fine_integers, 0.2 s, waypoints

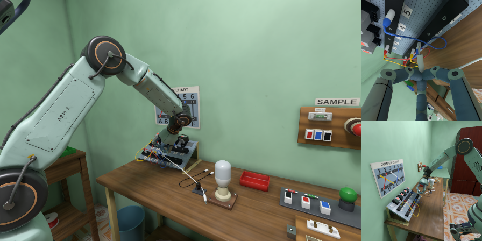R 502 41 128, 15 66 -73, -94 -12 -30, 0, tips 0 -6 134, 7 4 134, -6 3 133. Base. Camera -100 -491 418, 82 55 -19, 55 -84 -5
50182,4119,12827,-19155,15040,4060,0,0,-567,13355,650,369,13385,-606,317,13344,0,0,0

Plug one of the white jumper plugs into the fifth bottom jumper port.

50340,2433,17063,-20132,14472,1375,75,0,561,12438,-866,-520,12071,809,-476,12032,9,2,-1
